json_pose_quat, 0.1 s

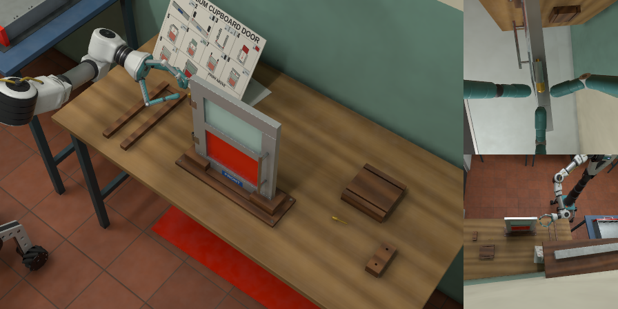R 622 -722 297, 14 -97 -19, 81 0 59, 27, tips 0 -20 168, 17 10 168, -17 10 167. Base. Camera -241 -1562 1569, 48 38 -79, 62 -78 0
{"arm": {"position": [0.622, -0.722, 0.297], "rotation": [0.589, 0.663, 0.393, -0.244], "gripper": 0.027, "thumb": [0.000, -0.020, 0.168], "index": [0.017, 0.010, 0.168], "middle": [-0.017, 0.010, 0.167]}, "base": [0.000, 0.000, 0.000]}

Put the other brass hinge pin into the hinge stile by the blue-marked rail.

{"arm": {"position": [0.591, -0.677, 0.300], "rotation": [0.558, 0.707, 0.387, -0.199], "middle": [-0.017, 0.010, 0.168]}}
